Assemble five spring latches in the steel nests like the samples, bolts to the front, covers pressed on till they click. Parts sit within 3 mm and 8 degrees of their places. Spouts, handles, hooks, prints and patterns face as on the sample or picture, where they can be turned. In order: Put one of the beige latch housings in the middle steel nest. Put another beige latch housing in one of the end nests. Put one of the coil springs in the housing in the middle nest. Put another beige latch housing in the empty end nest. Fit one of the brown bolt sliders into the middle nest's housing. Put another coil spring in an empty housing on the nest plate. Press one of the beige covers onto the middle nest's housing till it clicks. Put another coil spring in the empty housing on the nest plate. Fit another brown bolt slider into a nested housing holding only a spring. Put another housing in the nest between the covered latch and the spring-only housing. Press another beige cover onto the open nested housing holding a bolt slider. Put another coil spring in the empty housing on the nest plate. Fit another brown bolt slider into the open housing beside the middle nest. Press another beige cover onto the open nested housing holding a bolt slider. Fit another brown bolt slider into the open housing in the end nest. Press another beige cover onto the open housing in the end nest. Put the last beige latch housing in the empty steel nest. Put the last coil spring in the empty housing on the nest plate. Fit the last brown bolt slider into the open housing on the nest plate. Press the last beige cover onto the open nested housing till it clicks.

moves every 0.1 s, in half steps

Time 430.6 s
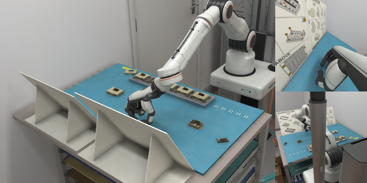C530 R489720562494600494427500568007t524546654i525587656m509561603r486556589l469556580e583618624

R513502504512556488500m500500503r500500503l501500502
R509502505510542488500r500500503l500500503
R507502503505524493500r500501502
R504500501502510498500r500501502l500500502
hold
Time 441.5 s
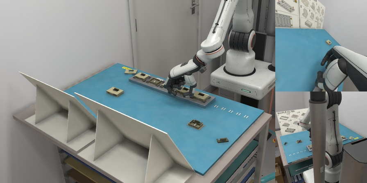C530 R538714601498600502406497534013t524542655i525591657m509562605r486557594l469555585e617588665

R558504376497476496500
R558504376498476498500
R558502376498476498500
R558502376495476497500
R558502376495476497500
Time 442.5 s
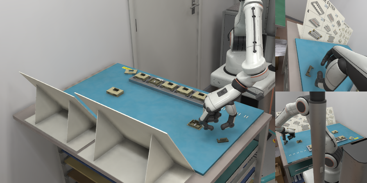C530 R568717536497600502400498493013t524542655i525591657m509562605r486557594l469555585e617599632

R527500443498488498500
R514498473
R503498491496498499500
hold
hold
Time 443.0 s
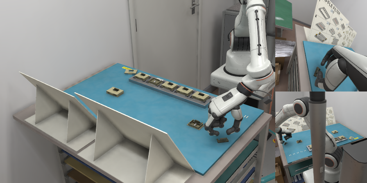C530 R571717530498600500401498489013t524542655i525591657m509562605r486557594l469555585e618602628

hold
hold
hold
R499496504
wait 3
R504506499
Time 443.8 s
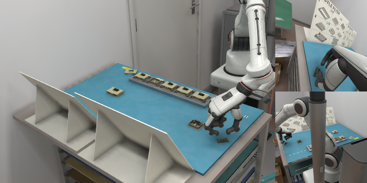C530 R571717530498600500401498489013t524542655i525591657m509562605r486557594l469555585e618602628

R506512499500502500500
R506520499
R502522502
R500516502
R500508502t500505500i500497500
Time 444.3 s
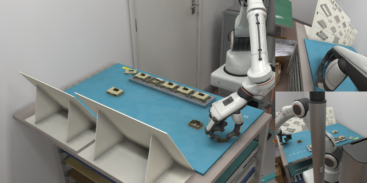C530 R572722530498600500401498490013t524542655i525591657m509562605r486557594l469555585e618604626

R500504502t500507500i500495500
R500504502i500495500
Ri501495500
Rt500498499i500498499
Rt501501498i501496498m500500497r500500497l501501498
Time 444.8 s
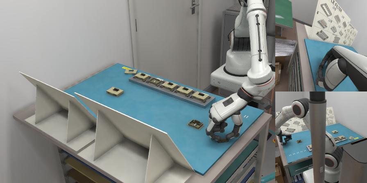C530 R572723530498600500401498490007t524546655i525586657m509561605r486557594l470555585e618604625

Rm500500496r500500496l501501496
Rt500504499m500500495r500500496
Ri500497499m500500496r500500496l500500496
R499496504m500500496r500501497l500501497
R499490504m500501497r500501497
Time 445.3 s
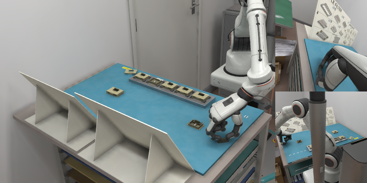C530 R572723530498600500401498490006t524547654i525586656m509562597r486558587l470557578e618604625

R499474504
R497448507500502500500t501504498i501496498m500500499r499501498l500500499
R490432524500506500500t501505498i501495498m500500498r499501498l500500498
R477426553500510500500m500500497r500501497l500501497
R463440581498514500500t501506498i501494498m500501496r500501497
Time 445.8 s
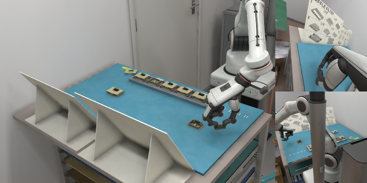C530 R568708537498600500400498496006t525547654i525585656m509563594r486559583l469558576e618599634

R451462606498520500500t501507497i501493497r500501497l501501497
R444482621500524500500m500501497r500501497
R440492626500524500500
R440498626502524500500
R441500628502526500500m500500499r499501499l500501499
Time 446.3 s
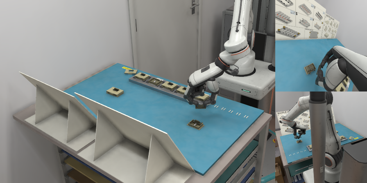C530 R553704570498600498401499517006t525547655i525585657m509564590r486560580l469559573e618590654

R441500628502526502500
R443500628500526502500
R441500628500526502500
R439498628502526502500
R440498626502524502500
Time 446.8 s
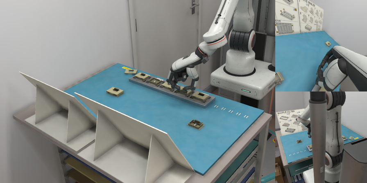C530 R538704604498600497408500540006t525547655i525585657m509564590r485561580l469560572e621587670

R441500628503526504500
R441504628503526504500
R440510626503526504500
R440518626503526504500
R441526628503526504500
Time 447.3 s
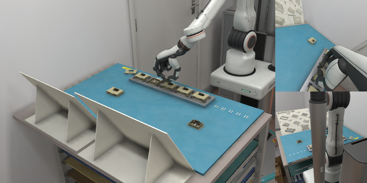C530 R522707638497600497420500560006t525547655i525585657m509564590r485561580l469560572e624587676

R445530619503524504500
R453530603503520504500
R465522577503516504500
R480512546503510504500
R491504520
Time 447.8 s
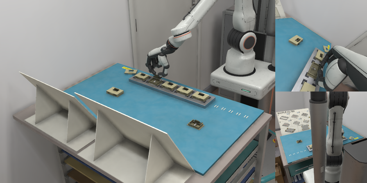C530 R513713659496600497429499570006t525547655i525585657m509564590r485561580l469560572e619587674

R497502507
hold
hold
hold
hold
hold
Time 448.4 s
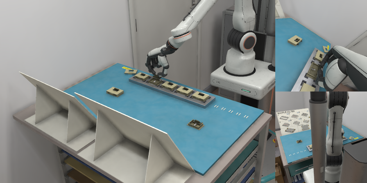C530 R512713659495600498429498570006t525547655i525585657m509564590r485561580l469560572e618587674

R502500498
hold
hold
hold
R498500498507500495500
R495500495518500485500
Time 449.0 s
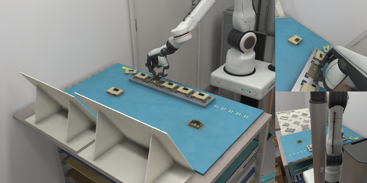C530 R513713659495600499429498570006t525547655i525585657m509564590r485561580l469560572e617587673

R492502489523500478500
R492504489525498478500
R494504491527498477500
R494504491527498477500
R494506489527498477500
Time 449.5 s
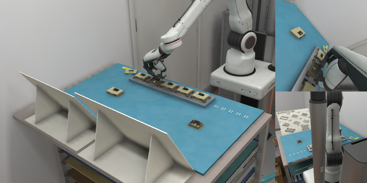C530 R512714658517596523428496569006t525547655i525585657m509564590r485561580l469560572e602591664

R494506491527498477500
R495506493521498482500
R497506496
R500506500
R502504502
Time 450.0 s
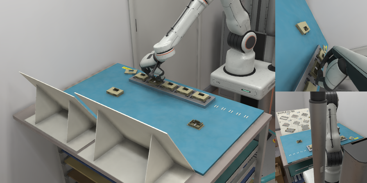C530 R511715657528589537426495567006t525547655i525585657m509564590r485561580l469560572e592596657

hold
R500500500
R500498502493500505500
R503498506484500513500
R508498509475500521500
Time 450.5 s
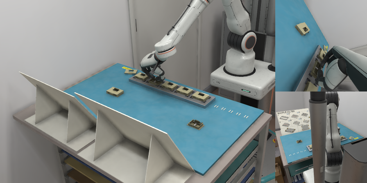C530 R511716657524592532426496568006t525547654i525585657m509564590r485561580l469560572e595594659

R510500510470500525500
R510500510470500527500
R510500510470500527500
R508502509474500525500
R508504509477500520500
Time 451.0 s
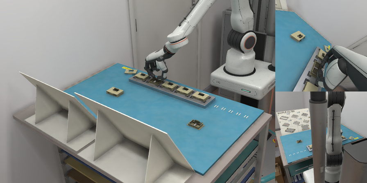C530 R512717658500600506427496569006t525547654i525585656m509564590r485561580l469560572e611588670

R505504505484500513500
hold
R498498498506500497500
hold
hold
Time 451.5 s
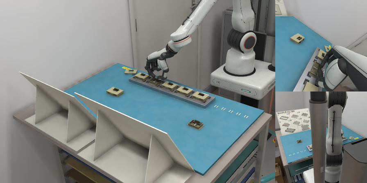C530 R512717658496600501427496569006t525547654i525585656m509564590r485561580l469560572e614588672

hold
hold
hold
Rt501504499i501496499
R502498502t500502499i500498499
R504498501t500501500i500499500
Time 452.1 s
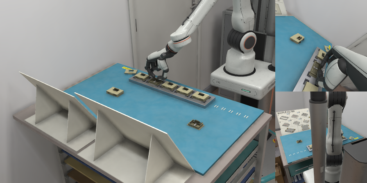C530 R512717658496600501427496569006t525547655i525585657m509564590r485561580l469560572e614588672

R502498502t500499500i500501500
Ri500502500
R500496500t500497500i500503500
Rt500496500i499505500m500499506r500498506l500500503
R502494500m500499508r500498505l501497507
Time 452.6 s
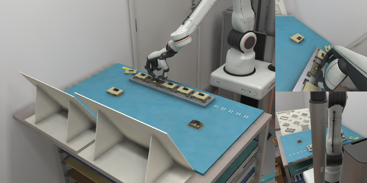C530 R512716658496600501427496569010t525545655i525587657m509564590r485560580l469560573e614588672

R500488502m500500508r501496506l502495506
R499480504500502500500t500499500i500501500m500500508r500499507l501498506
R488474514500510498500t499494500i499506500m500499507r500500506
R474474527500520498500t498489502i498511502r500501505l500501504
R454482551500538498500t497488506i498511505m499500503r500500503
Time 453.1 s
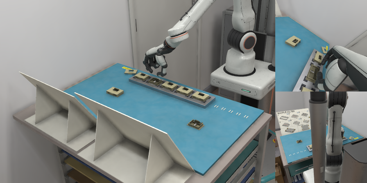C530 R509711661497600501433497574022t524536655i524597657m509562604r486557592l469556583e614588672

R437492570500552500500l500499502
R425496582502560500500m500500501l501499501
R423498584502564498500
R422506587502566498500t499501500
R422516587502564500500t501500500
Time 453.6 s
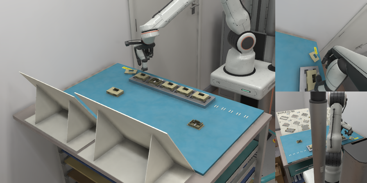C530 R490710682500600502483498598032t521529661i522604662m509562606r486557593l470555585e589595669

R428530579502558500500
R441538567502550502500
R463534543502532502500
R482520523502516502500
hold
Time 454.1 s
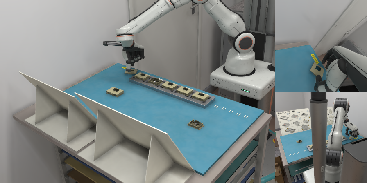C530 R477718697502600502521498598033t522529661i522604662m509562606r486557593l470555585e567609671

R500500502
R502498500
hold
hold
hold
R502496500
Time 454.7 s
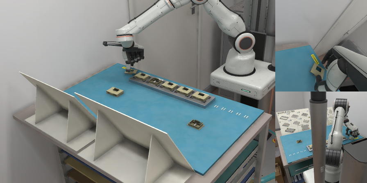C530 R476718697501600503521497598033t522529661i522604662m509562606r486557593l470555585e566609671

hold
hold
R504498499
hold
R502498500
R500502500500502500500
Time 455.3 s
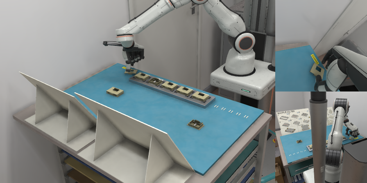C530 R477718697501600503521497598033t522529661i522604662m509562606r486557593l470555585e567609671

R498508500
R498516500
R500522500
R502520500
R502514502
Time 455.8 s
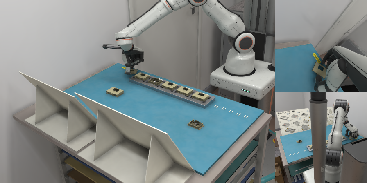C530 R476723697501600503522497598033t522529661i522604662m509562606r486557593l470555585e564611671

R502510502t501506494i501495495
R502510500t502511494i502490495
R502510500t500501500i500500501m500500499
R502506500t500502498i500498498m500500496r500500497l500501497
R502506500m500499495r500500496l501500496
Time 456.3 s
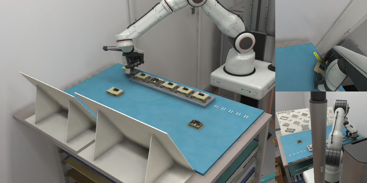C530 R476725697501600503522497598025t523534656i523599658m509562604r486557593l470556584e563612671

Rm500500495r500500496l501500496
Rm500500495r500500496l500501496
Rm500500496r500500496l500501497
Rm500500496r500501496l500501497
R502496500m500501497l500501497
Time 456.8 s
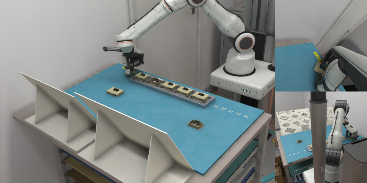C530 R476726697501600503522497598024t523534654i524599656m509562596r486557586l470557577e563612671

R502490500
R506472497t501504499i501496499m500501498r499502498
R511446492500502500500i501496499
R526434475500510500500t501505499i501495499m500501497r500501498l500501498
R550440449500518500500t500505499m500501497r500501497
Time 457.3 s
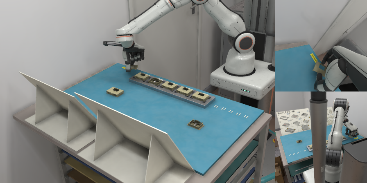C530 R478716695501600502525497597025t524535654i524598656m509563592r486559583l469558575e568608670

R572458425500526500500l500501498
R588478408500532498500m500500498r500502498
R596494398500534498500
R598500396499536496500
R595506401497534496500
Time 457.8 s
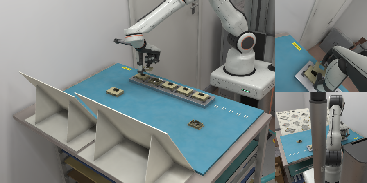C530 R501710671500600503552497586025t524535655i524598656m509564589r486561580l469559573e577602663

R584516412497530496500
R566520436497522496500
R538516463497514496500
R517510483
R507506495
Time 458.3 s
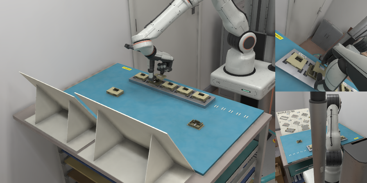C530 R515714656502600503566497575025t524535655i524598657m509564589r486561580l469559573e580601659

hold
hold
hold
R498498500500502502500t501509498i501491497m500500502r499499501l501500501
R492500499503502504500t501515496i502486495
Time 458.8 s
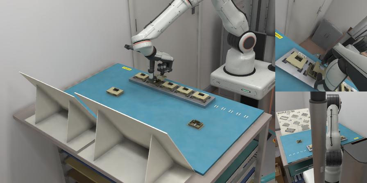C530 R515714655502600502566497575025t524535655i524598656m509564590r486561580l469559573e580601659

R484502499505500505500t501516495i502485494m500500501
R479504497507500507500t502517494i503484493r500501499
R484510499507500507500t502518494i503483493m500500499l500500499
R490516500
R496514501t501518494m500500499r500500499
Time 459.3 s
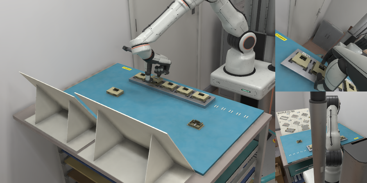C530 R510716655497600507567496575025t524535655i524598657m509564590r486561580l469559573e577604657

R500510500500500502500
R502506500
R502504500
hold
hold
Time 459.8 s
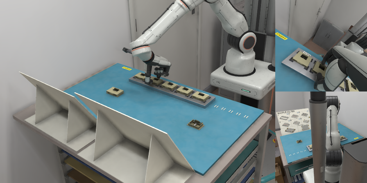C530 R510719655497600508567497575025t524535655i524598657m509564590r486561580l469559573e576604656

R502502502
hold
hold
R502504502
hold
R502508502
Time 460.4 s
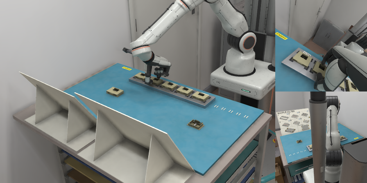C530 R510719655496600507567497575025t524535655i524598656m509564590r486561580l469559573e576604656

R502510502
R502512502
R502514502
R502518502
R504520501
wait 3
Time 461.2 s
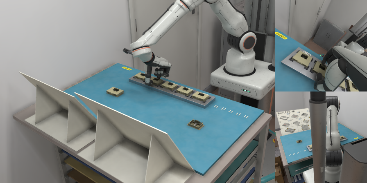C530 R510720655496600508567497575025t525534655i524598655m509564590r486561580l469559573e576605656

R502512502t500509498i501491498
R502510502t499500500i500499500
R502508502t500499500i500501500
R502506500t500498500i500502501
R502502500t500498500i500503503
R502498502t499498503i499503505
R502492502i499502505
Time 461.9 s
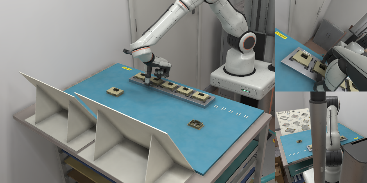C530 R510720655497600508567497575030t524531655i524602658m509564590r486561580l469559573e576605656

R502488500t499499502i499500501
R500484500t500499501m500499503r500499502l500499502
R500482502t499499501i500500499m500499508l501497504
R504472501m500498510r500498508l502496505
R510460500m500499510r500498505l501498508
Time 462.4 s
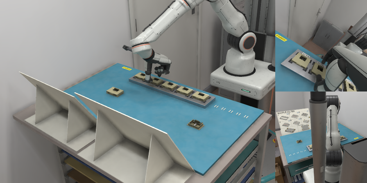C530 R510715655497600507567497575031t523530658i523602659m509562599r486558586l469555578e578603657

R523450504i500501500m500500507r500499503
R540444507i500501501r500500503
R560432508m500500502r500500503l501500503
R575418509r500500503
R581410512r500500503
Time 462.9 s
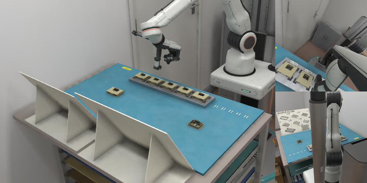C530 R524696657496600507566498575031t523530658i523603660m509562605r486558591l470555584e593594663

R583412512r500500503
R573424512
R558440508r500499502
R536462506
R517482503
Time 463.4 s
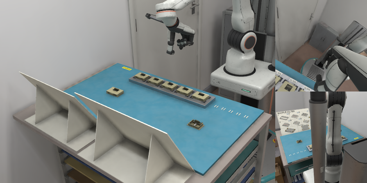C530 R539680659495600507566498575031t523530658i523603660m509562605r486557594l470555585e613588671

R506496501
hold
hold
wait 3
R500500502
hold
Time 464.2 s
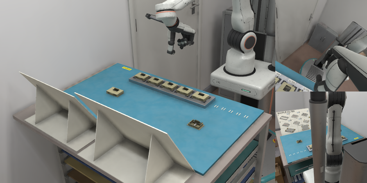C530 R540679659497600508567497575031t523530658i523603660m509562605r486557594l470555585e612588671

R500500502
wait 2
R503502495500496500500t501503496i501497496
R508508488500490500500t501509496i501492496
R518518475498474498500t500501500i499500500
R529530456498456498500t500504498i500497498m500500499r500500498l500501499
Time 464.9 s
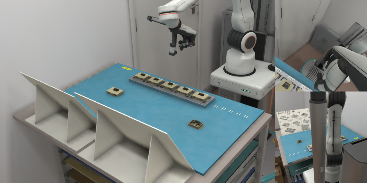C530 R541682656497600507559497581023t523535655i523598657m509562605r486557594l470555585e614588671

R539540443498442498500t500498499i500497499m500500501r499500500l501500500
R543546434498436498500t501504499i501494499m500500501r500500501
R545546431497434496500t501505501r500500501l500500501
R547548429497430496500i501497500
R545548431495430497500i500498500
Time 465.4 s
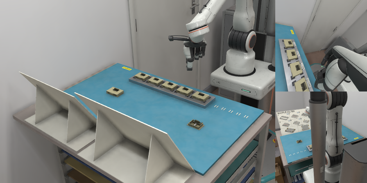C530 R553695638496600504502496600017t524539655i525593656m509561606r486557594l470555585e621587672

R545548431495432497500t500501499i500497499m500500499r500500499l501500499
R545548431497432496500t500507497i501491497m500500496r500500496l501500496
R543546432499434496500t500499499i500499500m500501500r500501500l501500500
R538542439497440494500t500499501i499503502r500500501l500500501
R532534450497450494500r500500502l500500502
